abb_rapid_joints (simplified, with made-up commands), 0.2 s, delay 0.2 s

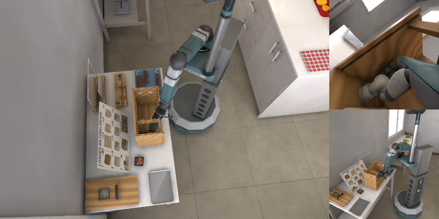R joints -85 68 96 -50 -12, 112 663 856, 17 49 -86, -9 87 48, 35, tips 12 21 124, 21 72 125, 4 71 125. Torso joints 736. Base. Camera -191 1060 2426, 18 -36 -92, -89 -46 1
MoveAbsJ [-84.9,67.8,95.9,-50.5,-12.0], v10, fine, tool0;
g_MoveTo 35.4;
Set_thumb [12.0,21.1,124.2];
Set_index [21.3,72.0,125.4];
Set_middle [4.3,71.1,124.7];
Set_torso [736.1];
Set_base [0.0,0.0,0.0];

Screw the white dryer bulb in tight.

MoveAbsJ [-83.0,71.7,95.4,-59.1,27.6], v200, fine, tool0;
g_MoveTo 20.4;
Set_thumb [17.9,42.5,119.4];
Set_index [20.5,58.0,122.4];
Set_middle [4.4,65.3,123.7];
Set_base [-0.1,0.0,0.0];
